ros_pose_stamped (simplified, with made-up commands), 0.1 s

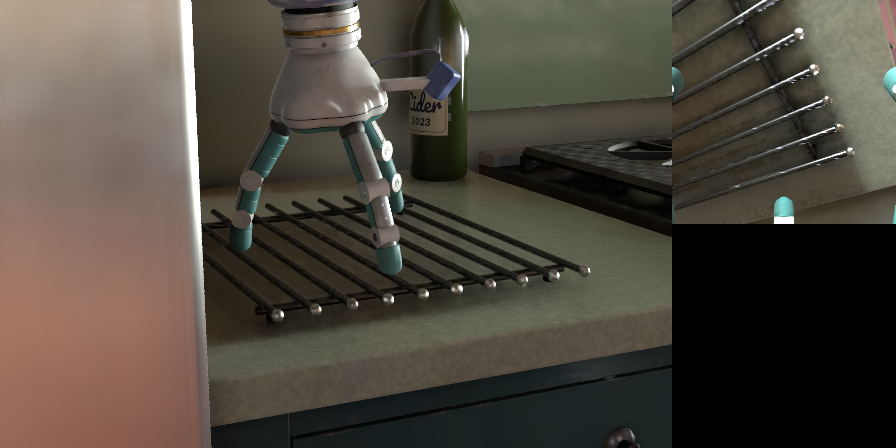R 764 -131 70, 2 -12 -99, -25 96 -12, 142, tips 0 -82 147, 71 41 147, -71 41 147. Camera 102 452 283, 73 -64 -23, -66 -75 -2
pose: {position: {x: 0.7638, y: -0.1309, z: 0.0697}, orientation: {x: -0.127, y: 0.990, z: -0.059, w: 0.002}}
gripper: {position: 0.1421}
thumb: {thumb_x: 0.0000, thumb_y: -0.0818, thumb_z: 0.1467}
index: {index_x: 0.0708, index_y: 0.0408, index_z: 0.1467}
middle: {middle_x: -0.0707, middle_y: 0.0408, middle_z: 0.1467}

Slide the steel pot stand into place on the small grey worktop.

pose: {position: {x: 0.7943, y: -0.1345, z: 0.0636}, orientation: {x: -0.135, y: 0.988, z: -0.067, w: 0.011}}
index: {index_x: 0.0707, index_y: 0.0407, index_z: 0.1467}
